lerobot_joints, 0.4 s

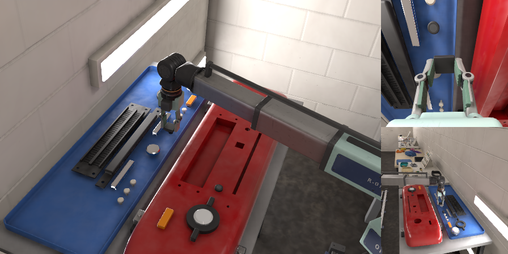R joints 64 92 189 190 0 -92 -105, 421 -751 71, -1 0 -100, -66 75 1, 35. Torso joints 651. Base. Camera 917 268 1006, -38 -67 -64, -89 45 6
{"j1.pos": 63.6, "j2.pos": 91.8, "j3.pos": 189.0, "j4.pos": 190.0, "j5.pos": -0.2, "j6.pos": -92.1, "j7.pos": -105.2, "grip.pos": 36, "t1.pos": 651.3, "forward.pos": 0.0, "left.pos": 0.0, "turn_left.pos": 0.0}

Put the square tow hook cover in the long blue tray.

{"j1.pos": 63.2, "j2.pos": 87.8, "j3.pos": 200.3, "j4.pos": 201.4, "j5.pos": -0.2, "j6.pos": -88.0, "j7.pos": -104.1, "grip.pos": 20, "t1.pos": 651.3, "forward.pos": 0.0, "left.pos": 0.0, "turn_left.pos": 0.0}
